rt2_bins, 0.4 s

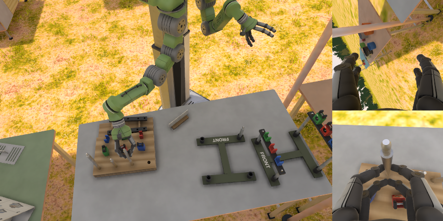R 236 -766 131, 52 -36 -77, -57 -82 0, 9, tips 18 -12 145, 18 13 145, -18 5 142, -18 -5 142. L 406 194 283, 73 26 -63, -66 3 -75, 126, tips 18 74 147, 18 -74 147, -18 -74 147, -18 74 147. Base. Camera 747 -938 1139, -43 39 -81, 76 65 -9

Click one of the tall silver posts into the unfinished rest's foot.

0 129 129 154 128 128 128 255 128 128 128 128 127 127 128 128 128 128 129 128 128 128 128 128 128 128 0 128 128 128 128 128 128 128 128 128 128 128 128 128 128 128
